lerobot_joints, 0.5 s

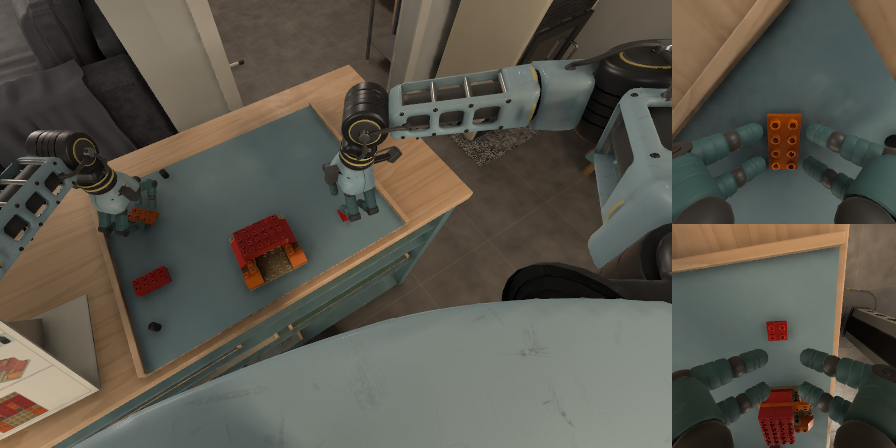R joints 80 50 -100 114 -101 71 60, 410 -146 915, -1 10 -99, -100 -9 0, 27, tips 19 -21 109, 19 22 109, -19 21 109, -19 -21 109. L joints 56 35 -65 60 -116 80 -10, 566 287 842, 0 0 -100, 85 -52 0, 37, tips 19 27 112, 19 -26 111, -19 -26 112, -19 26 111. Torso joints 765. Base. Head -19 63. Camera 114 -21 1445, 43 -15 -89, -33 -95 0
{"right_j1.pos": 79.5, "right_j2.pos": 49.7, "right_j3.pos": -99.8, "right_j4.pos": 113.8, "right_j5.pos": -101.0, "right_j6.pos": 71.3, "right_j7.pos": 60.2, "right_grip.pos": 24, "right_thumb_x.pos": 18.5, "right_thumb_y.pos": -21.2, "right_thumb_z.pos": 109.0, "right_index_x.pos": 18.6, "right_index_y.pos": 21.6, "right_index_z.pos": 109.0, "right_middle_x.pos": -18.6, "right_middle_y.pos": 21.2, "right_middle_z.pos": 108.8, "right_ring_x.pos": -18.6, "right_ring_y.pos": -21.1, "right_ring_z.pos": 108.8, "left_j1.pos": 56.2, "left_j2.pos": 34.6, "left_j3.pos": -65.0, "left_j4.pos": 59.6, "left_j5.pos": -115.8, "left_j6.pos": 79.6, "left_j7.pos": -10.3, "left_grip.pos": 33, "left_thumb_x.pos": 18.6, "left_thumb_y.pos": 27.0, "left_thumb_z.pos": 111.6, "left_index_x.pos": 18.6, "left_index_y.pos": -26.3, "left_index_z.pos": 111.4, "left_middle_x.pos": -18.6, "left_middle_y.pos": -25.9, "left_middle_z.pos": 111.6, "left_ring_x.pos": -18.6, "left_ring_y.pos": 26.3, "left_ring_z.pos": 111.1, "t1.pos": 765.0, "forward.pos": 0.0, "left.pos": 0.0, "turn_left.pos": 0.0, "pan.pos": -19.1, "tilt.pos": 62.9}

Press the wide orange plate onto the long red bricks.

{"right_j1.pos": 79.5, "right_j2.pos": 49.7, "right_j3.pos": -99.8, "right_j4.pos": 113.8, "right_j5.pos": -101.0, "right_j6.pos": 71.3, "right_j7.pos": 60.2, "right_grip.pos": 23, "right_thumb_x.pos": 18.5, "right_thumb_y.pos": -21.2, "right_thumb_z.pos": 108.9, "right_index_x.pos": 18.6, "right_index_y.pos": 21.1, "right_index_z.pos": 108.9, "right_middle_x.pos": -18.6, "right_middle_y.pos": 20.7, "right_middle_z.pos": 108.6, "right_ring_x.pos": -18.6, "right_ring_y.pos": -20.5, "right_ring_z.pos": 108.6, "left_j1.pos": 55.8, "left_j2.pos": 34.1, "left_j3.pos": -65.2, "left_j4.pos": 58.7, "left_j5.pos": -116.1, "left_j6.pos": 78.7, "left_j7.pos": -10.6, "left_grip.pos": 30, "left_thumb_x.pos": 18.6, "left_thumb_y.pos": 24.4, "left_thumb_z.pos": 109.7, "left_index_x.pos": 18.6, "left_index_y.pos": -24.2, "left_index_z.pos": 109.5, "left_middle_x.pos": -18.6, "left_middle_y.pos": -24.1, "left_middle_z.pos": 109.5, "left_ring_x.pos": -18.6, "left_ring_y.pos": 23.9, "left_ring_z.pos": 109.2, "t1.pos": 765.0, "forward.pos": 0.0, "left.pos": 0.0, "turn_left.pos": 0.0, "pan.pos": -19.0, "tilt.pos": 62.9}
